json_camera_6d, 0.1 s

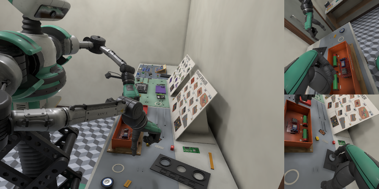R 3 189 691, -8 93 36, 64 -22 73, 49, tips 15 2 124, 15 89 124, 6 43 74, -10 40 66, -21 39 60. L -72 87 944, -3 96 26, -23 -26 94, 0, tips 21 -44 80, 17 -48 125, 6 -44 74, -10 -40 66, -22 -38 60. Base. Camera 1347, 5 -93 -37
{"right": {"position": [0.003, 0.189, 0.691], "rotation": [-0.761, -0.287, 0.581, 0.643, -0.225, 0.732], "gripper": 0.049, "thumb": [0.015, 0.002, 0.124], "index": [0.015, 0.089, 0.124], "middle": [0.006, 0.043, 0.074], "ring": [-0.010, 0.040, 0.066], "little": [-0.021, 0.039, 0.060]}, "left": {"position": [-0.072, 0.087, 0.944], "rotation": [-0.972, 0.035, -0.230, -0.231, -0.263, 0.937], "gripper": 0.000, "thumb": [0.021, -0.044, 0.080], "index": [0.017, -0.048, 0.125], "middle": [0.006, -0.044, 0.074], "ring": [-0.010, -0.040, 0.066], "little": [-0.022, -0.038, 0.060]}, "base": [0.000, 0.000, 0.000]}

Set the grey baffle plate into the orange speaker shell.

{"right": {"position": [0.038, 0.203, 0.692], "rotation": [-0.794, -0.273, 0.543, 0.601, -0.218, 0.769], "gripper": 0.034, "thumb": [0.016, 0.014, 0.110], "index": [0.016, 0.078, 0.108], "middle": [0.006, 0.043, 0.074], "ring": [-0.010, 0.040, 0.066], "little": [-0.021, 0.039, 0.060]}, "left": {"position": [-0.076, 0.059, 0.996], "rotation": [-0.863, 0.144, -0.485, -0.506, -0.278, 0.817], "gripper": 0.000, "thumb": [0.021, -0.044, 0.080], "index": [0.017, -0.048, 0.124], "middle": [0.006, -0.044, 0.074], "ring": [-0.010, -0.040, 0.067], "little": [-0.022, -0.039, 0.060]}, "base": [0.000, 0.000, 0.000]}
